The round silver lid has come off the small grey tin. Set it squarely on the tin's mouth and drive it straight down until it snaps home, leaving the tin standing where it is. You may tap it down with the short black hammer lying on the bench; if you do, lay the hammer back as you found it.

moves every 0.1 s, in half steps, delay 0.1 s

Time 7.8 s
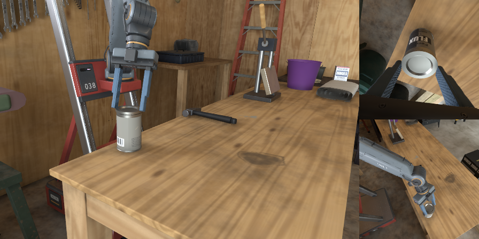C517 R464557450492593463598500478075e440453570

hold
hold
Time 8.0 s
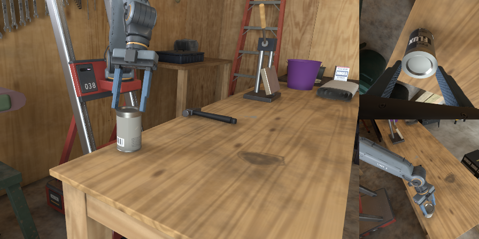C517 R464557450492593463598500478075e440453570

hold
hold
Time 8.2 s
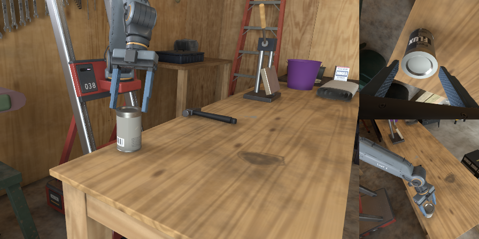C517 R464558450492593463598500478094e440453570

hold
hold
R498486498
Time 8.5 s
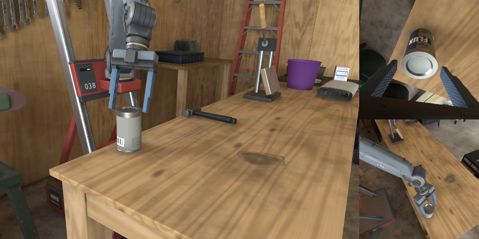C517 R464558450492593463598500478094e440453570

R497474495500500500460
R497476495500500500460
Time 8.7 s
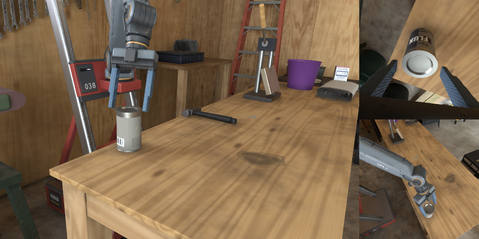C517 R463556449492593463598500478094e440453570

R498492498500500500460
hold
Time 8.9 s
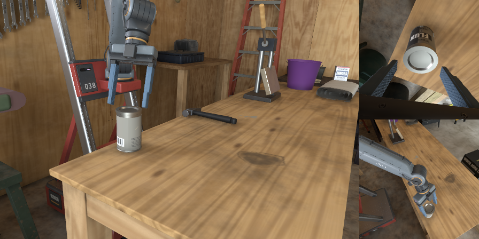C517 R463554449492593463598500478094e440453570

R500500500500500500460
R500500500500500500472
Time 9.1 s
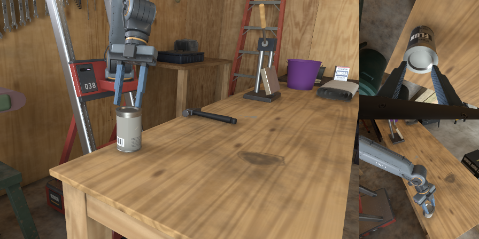C517 R463554449492593463598500478054e440453570

hold
hold
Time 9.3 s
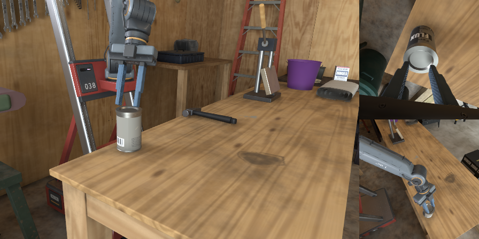C517 R463554449492593463598500478033e440453570

hold
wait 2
R500504500
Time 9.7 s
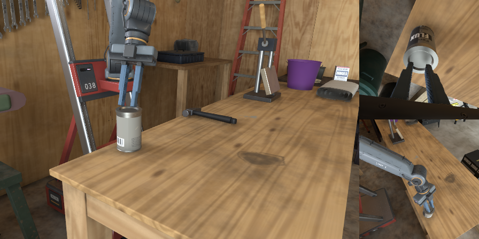C517 R463554449492593463598500478026e440453570

R500510502
R500512502
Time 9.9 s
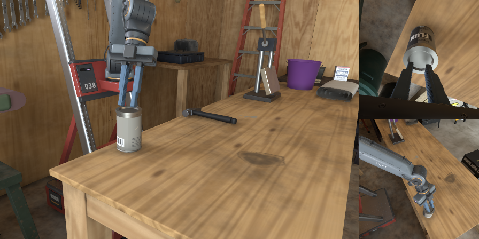C517 R463555449492593463598500478026e440453570

R500508502
R500504500
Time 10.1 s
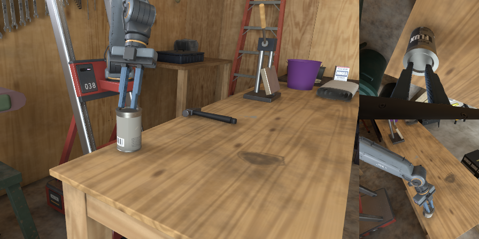C517 R463556449492593463598500478026e440453570

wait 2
R498518502502500500500
R497530506504500501500
R497540508506500501500
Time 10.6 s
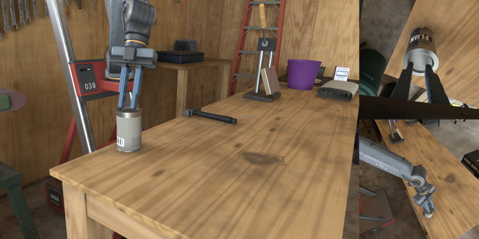C517 R463556449492593463598500478026e440453570

R495550509508502501500
R495550509
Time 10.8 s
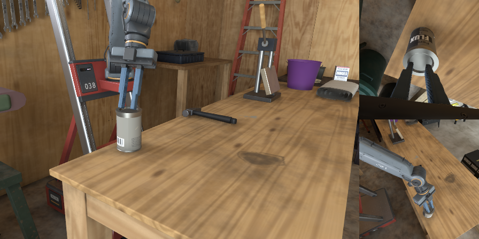C517 R463556449492593463598500478026e440453570

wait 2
R497526504504500501500
R500500500500500500540
R500470502500500500540
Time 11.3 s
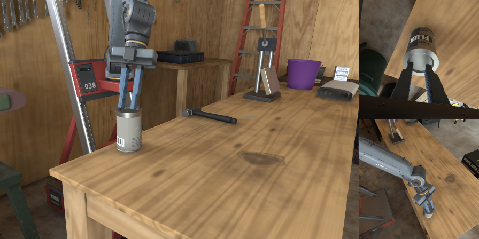C517 R463556449492593463598500478026e440453570

R501440506502500500540
R505414521504500499540
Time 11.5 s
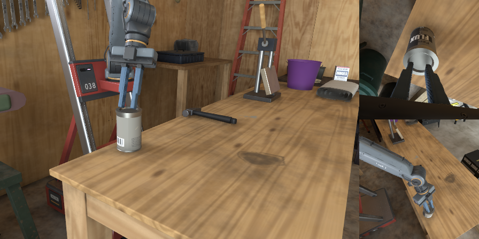C517 R463554449492592463598500478026e439453571

R509406536504500499540
R508410540504500499540
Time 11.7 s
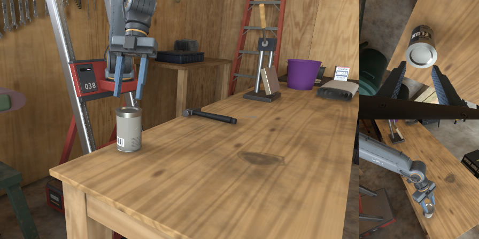C517 R463546451492593464598500478066e439451574

R507432533504500499536
R505464521
